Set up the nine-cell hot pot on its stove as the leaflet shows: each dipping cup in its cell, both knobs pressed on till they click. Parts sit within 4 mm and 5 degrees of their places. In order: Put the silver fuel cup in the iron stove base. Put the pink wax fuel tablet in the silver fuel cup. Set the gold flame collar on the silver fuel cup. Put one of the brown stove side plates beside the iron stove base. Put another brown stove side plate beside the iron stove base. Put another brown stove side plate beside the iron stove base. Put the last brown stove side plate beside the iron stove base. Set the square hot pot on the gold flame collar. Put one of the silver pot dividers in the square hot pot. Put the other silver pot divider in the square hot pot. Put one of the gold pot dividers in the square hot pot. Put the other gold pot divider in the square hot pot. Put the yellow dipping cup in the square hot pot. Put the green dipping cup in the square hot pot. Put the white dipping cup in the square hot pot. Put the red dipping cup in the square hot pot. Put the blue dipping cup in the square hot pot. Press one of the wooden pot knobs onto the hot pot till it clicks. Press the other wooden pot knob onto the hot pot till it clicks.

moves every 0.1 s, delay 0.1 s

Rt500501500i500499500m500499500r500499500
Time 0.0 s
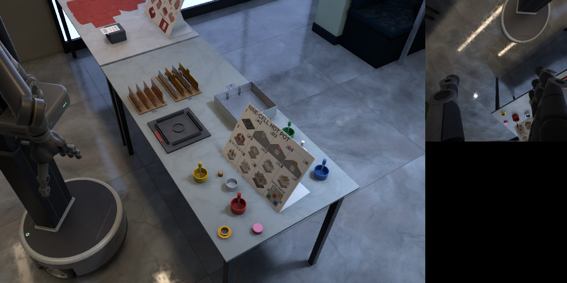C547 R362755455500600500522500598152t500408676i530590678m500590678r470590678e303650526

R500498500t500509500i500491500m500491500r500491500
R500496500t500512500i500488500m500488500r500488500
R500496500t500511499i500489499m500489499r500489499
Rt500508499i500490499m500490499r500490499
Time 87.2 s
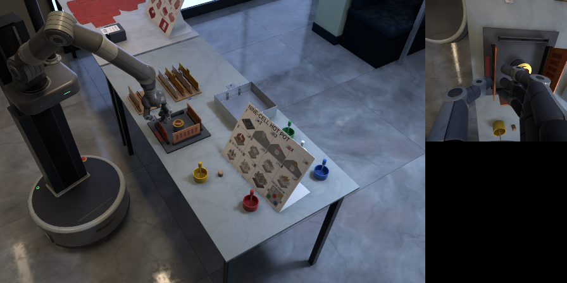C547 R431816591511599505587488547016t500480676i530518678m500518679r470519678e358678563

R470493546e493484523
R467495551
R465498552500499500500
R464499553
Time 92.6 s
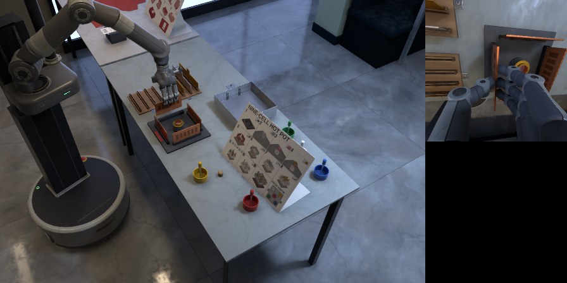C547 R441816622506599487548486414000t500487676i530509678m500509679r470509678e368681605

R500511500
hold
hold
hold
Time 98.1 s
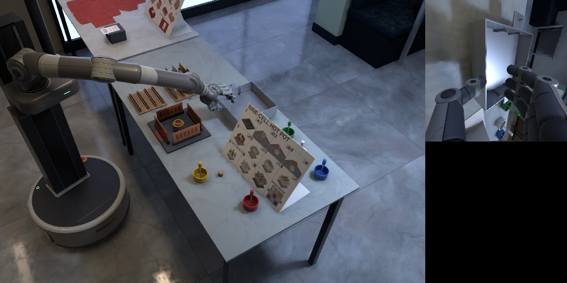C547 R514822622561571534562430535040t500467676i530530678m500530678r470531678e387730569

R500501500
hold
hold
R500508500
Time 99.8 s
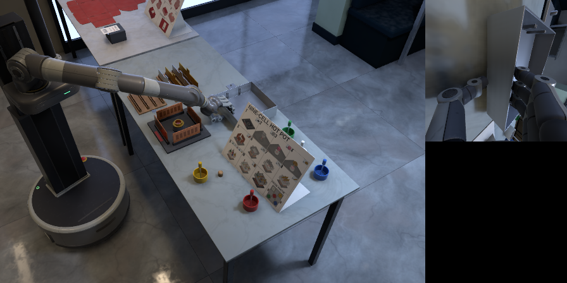C547 R515840622562571534562429534032t500471676i530526678m500526678r470527678e388745572

Rt500505500i500494500m500496500r500495500
Rt500505500i500494500m500496500r500495500
Rt500505500i500494500m500496500r500495500
Rt500505500i500494500m500496500r500495500
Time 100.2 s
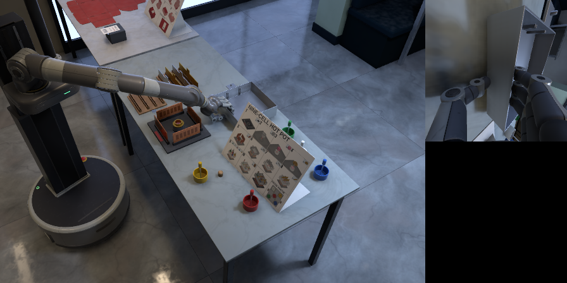C547 R515840622562571534562429534022t500477676i530519678m500522678r470521678e388745572

Rt500505500i500494500m500496500r500495500
Rt500505500i500494499m500496500r500495500
Rt500502500i500499499m500496500r500495500
Rt500499500m500496500r500495500
Rm500496500r500500499
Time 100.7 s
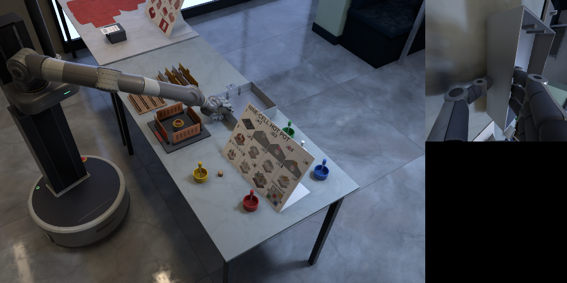C547 R515840622562571534562430534012t500481676i530515678m500516678r470515679e388745572

Rm500495500r500500499
Rt500503499i500499500m500499500r500497499
Rt500514494i500493497m500495497r500491497
Rt500525489i500487495m500489495r500486495
Rt500528486i500484494m500485494r500483494
Rt500524488i500485494m500486494r500483494
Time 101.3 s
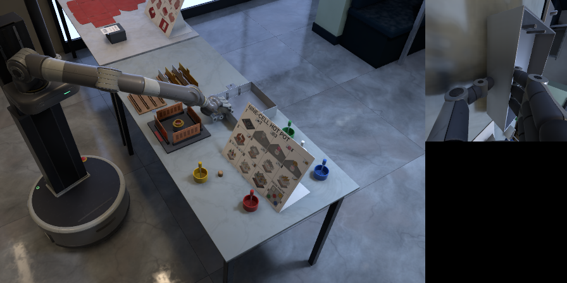C547 R515840622562571534562430534005t500485674i530513677m500513677r470513677e388745572

hold
Rr500484493
hold
hold
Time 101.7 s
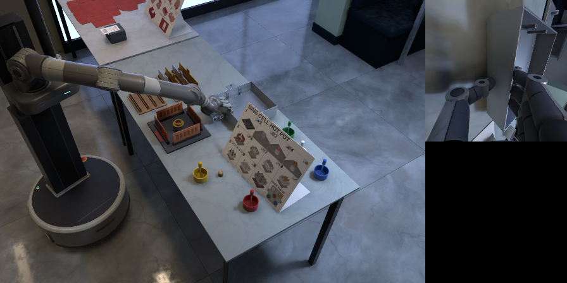C547 R515839622561572533563431535002t500487673i530512677m500512677r470512677e388745573

R499499499503500496500
R499497499504500493500
R499494499505500492500
R500491499505500491500
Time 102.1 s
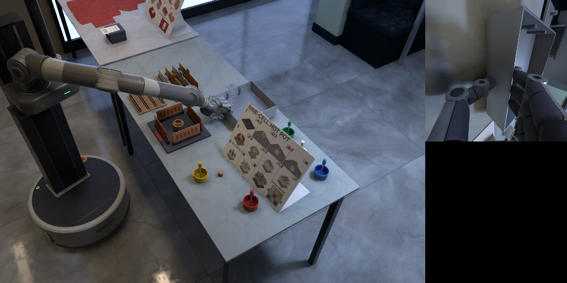C547 R514840622563570535561428534003t500486674i530512677m500512677r470512677e388745571

R501487499505500491500
R501483499505500492500
R501481499
R500483499
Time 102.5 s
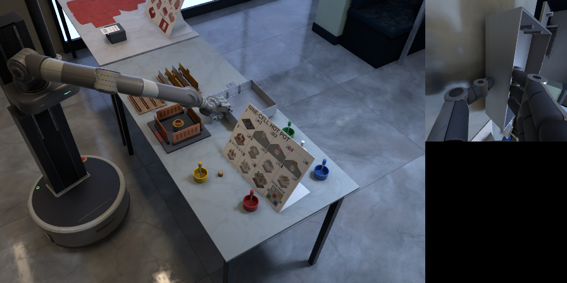C547 R514837622566566536558425532004t500484674i530512677m500512677r470511677e387743568

R499485499i500487494r500486494
hold
R499494499503500493500
R499496499504500491500
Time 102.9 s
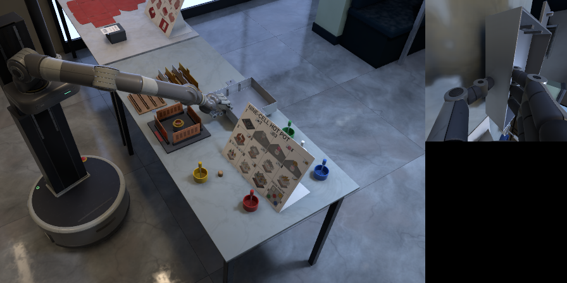C547 R514833622566566537558425531004t500484674i530512677m500512677r470511677e387740567

hold
hold
R499496500504500494500
hold
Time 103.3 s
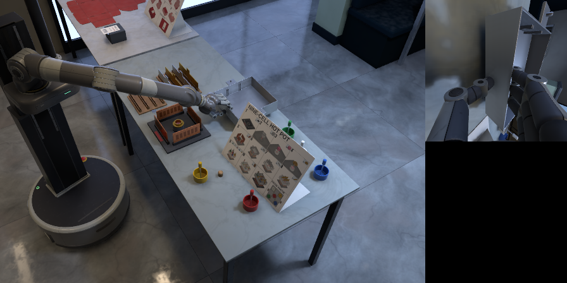C547 R514833622568563537556423530005t500484674i530512677m500512677r470511677e386740566

R499490499503500493500
R498478499
R494464498
R485454494
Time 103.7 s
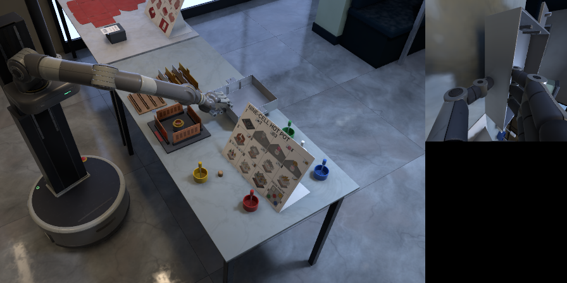C547 R514828622569562537555422530005t500483674i530512677m500512677r470511677e386737566

R474453488503499495500
R463459483503499496500
R455470480
R451479480502500496500
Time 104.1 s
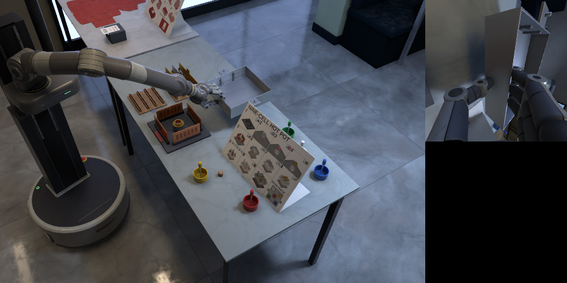C547 R502811617568563538555422530005t500483674i530512677m500512677r470511677e380715560

R449487479502500497500
R448491479
R447494478502499497500
R447495478e472475485
